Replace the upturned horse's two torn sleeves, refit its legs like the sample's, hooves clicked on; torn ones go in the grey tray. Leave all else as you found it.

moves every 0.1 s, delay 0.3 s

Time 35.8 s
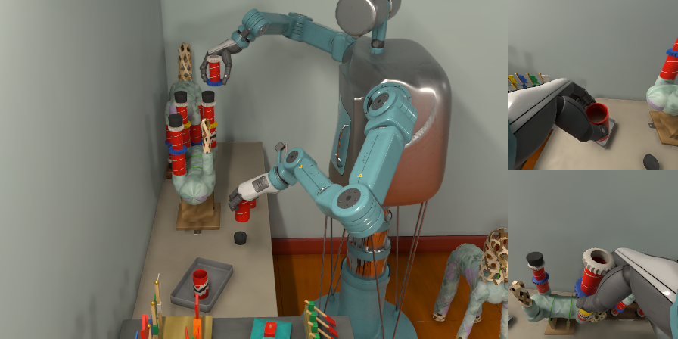C530 R467661669485588456405500533047t516514625i521576626m504576626e538638741 L491713576471582549586500551037t515482625i521429625m504429625e557671497

L485455533500507500500e463487524
L486455533500507500500e465485526
L486455533500506500500e465483529
L485455534500505500500e467481530
L485456535501505500500t500488498i500507499m500503499e470478532
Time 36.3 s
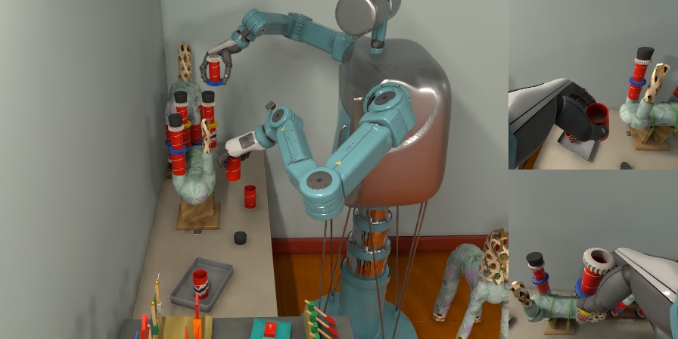C530 R467661669485588456405500533047t516514624i521576626m504576626e538638741 L484689593478582553592500539037t515482625i521429625m504429625e538666507

L484457535501505501500
L483459535500504501500
L482463536500503500500
L480475533
L479488529
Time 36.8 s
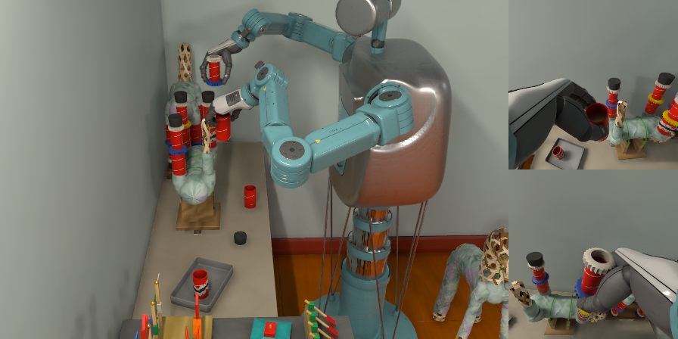C530 R467661669485588456405500533047t516514624i521576626m504576626e538638741 L476666611483582555595500530037t515481624i521429625m504429625e521656523

L479498521
L482503513
L487503506
L493502502
hold
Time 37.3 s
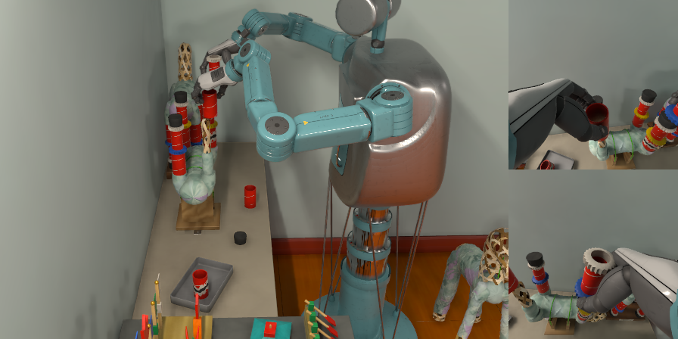C530 R467661669485588456405500533047t516514624i521576626m504576626e538638741 L465657626484582555596499528037t515481624i521429626m504429625e513648541

L499501500
Rt499512499
hold
L501501499
L500507499499500500500
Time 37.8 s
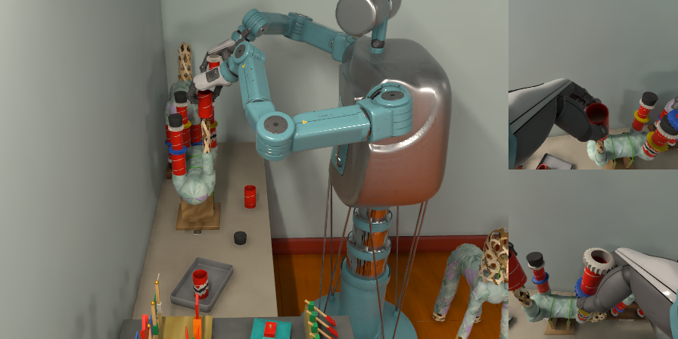C530 R467661669485588456405500533047t516514624i521576626m504576626e538638741 L462658627484582555596500528037t515481624i521429626m504429625e512649543

L500514499e501504497
L500522500498500500500e501507498
L500527500498500500500e502512498
L500530500e503515498
L500531500
